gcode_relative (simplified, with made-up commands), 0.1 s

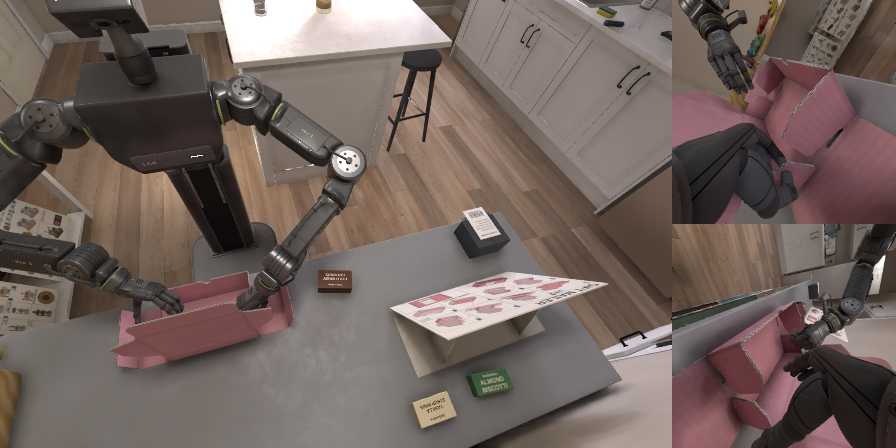R 461 -112 913, 64 -1 -77, 1 100 0, 81, tips 13 -10 103, 17 86 105, 3 89 105, -10 89 102, -23 84 88. L 507 105 857, 35 -1 -94, 2 100 -1, 0, tips 15 -30 90, 16 -42 91, 5 -38 53, -9 -36 47, -18 -35 43. Base. Camera 787 193 1689, -50 22 -84, 30 95 7

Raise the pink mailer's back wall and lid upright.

G4 P0
